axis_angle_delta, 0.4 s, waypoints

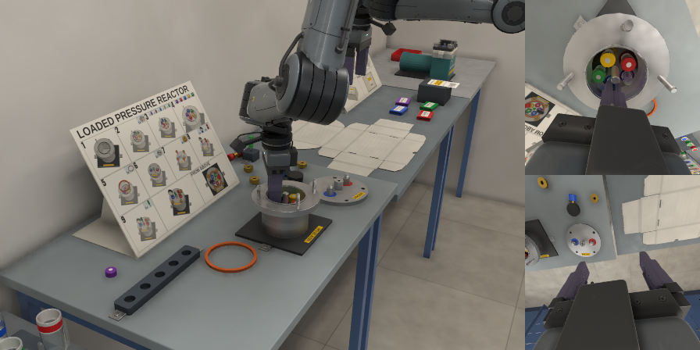R 200 -269 1099, 0 0 -100, 0 -100 0, 94. L 236 118 908, 0 1 -100, -57 82 0, 3. Base. Camera -273 1154 1510, 42 -80 -43, -88 -47 1

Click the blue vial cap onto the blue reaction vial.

right position: 0.0 -0.2 0.1; rotation: -0.90 -0.23 -0.38 0.1
left position: 0.1 -0.2 0.0; rotation: -0.73 0.36 0.58 0.7; gripper: 0.7
base: 0.0 0.0 0.0
